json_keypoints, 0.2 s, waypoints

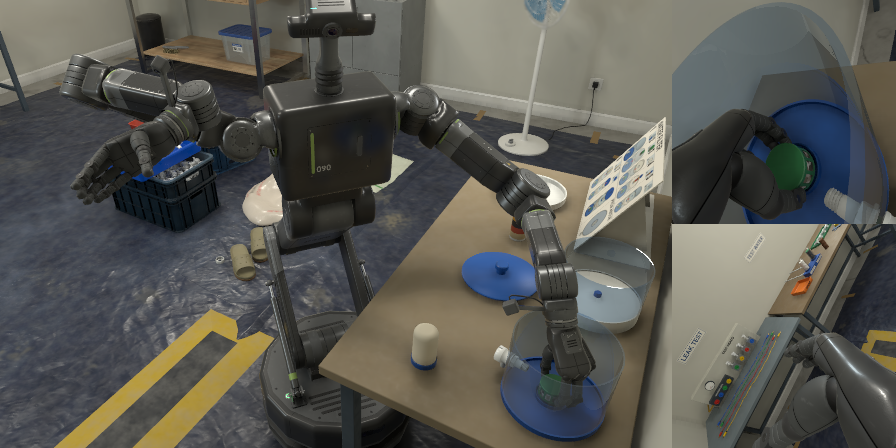R 375 -466 531, 95 -28 -16, -31 -92 -22, 96, tips 15 -12 123, 21 106 124, 4 106 125, -13 107 122, -28 104 102. L 635 268 36, -7 2 -100, -99 9 7, 49, tips 16 -15 124, 24 -78 125, 6 -78 126, -10 -43 56, -22 -41 51. Base. Camera 1188 -355 940, -79 24 -56, 31 95 -3
{"right": {"points": [261.7, -431.5, 549.3, 393.4, -411.9, 543.3, 357.1, -519.1, 517.8], "thumb": [14.9, -12.0, 123.1], "index": [21.1, 105.6, 124.2], "middle": [3.9, 106.3, 125.3], "ring": [-12.5, 106.7, 121.6], "little": [-28.1, 104.4, 102.2]}, "left": {"points": [643.5, 265.6, 155.5, 600.7, 270.8, 38.3, 668.8, 264.5, 33.2], "thumb": [15.7, -14.7, 124.4], "index": [23.9, -78.1, 125.5], "middle": [6.1, -78.4, 125.7], "ring": [-9.9, -42.9, 56.0], "little": [-21.7, -41.4, 50.8]}, "base": [0.0, 0.0, 0.000]}

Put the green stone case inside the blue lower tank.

{"right": {"points": [261.2, -431.7, 549.6, 392.9, -412.2, 543.6, 356.6, -519.3, 518.0]}, "left": {"points": [643.9, 265.1, 159.8, 608.6, 269.5, 42.1, 661.7, 264.5, 38.2], "thumb": [17.7, -43.7, 117.9], "index": [22.0, -62.6, 122.6], "middle": [6.3, -65.9, 122.8], "ring": [-10.0, -43.2, 55.8], "little": [-21.0, -40.6, 51.5]}}
